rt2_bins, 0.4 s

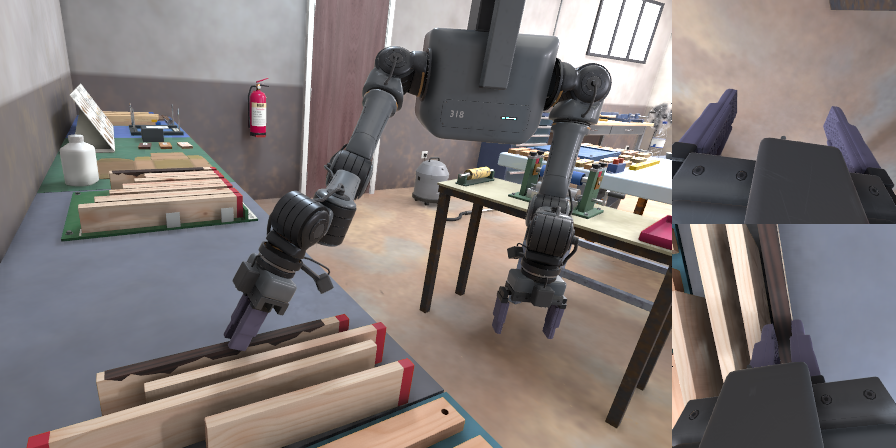R 675 -479 96, 25 -40 -88, -85 -53 0, 17. L 460 54 25, 0 0 -100, 0 -100 0, 94. Base. Camera 1180 -319 489, -93 -4 -35, -7 99 7

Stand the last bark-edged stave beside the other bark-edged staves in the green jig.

0 104 103 179 128 128 128 254 128 128 128 128 128 128 0 128 128 128
